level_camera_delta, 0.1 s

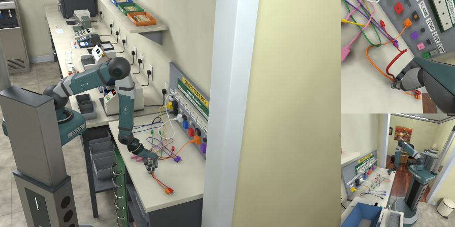R -94 1164 1445, 5 97 -22, 97 0 23, 0, tips 15 40 126, 16 55 126, 7 45 64. Base. Camera 2007, 0 50 87, 100 0 0

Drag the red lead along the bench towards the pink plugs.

R500500500500500500500t500503499i501496498m500499504 B500500500
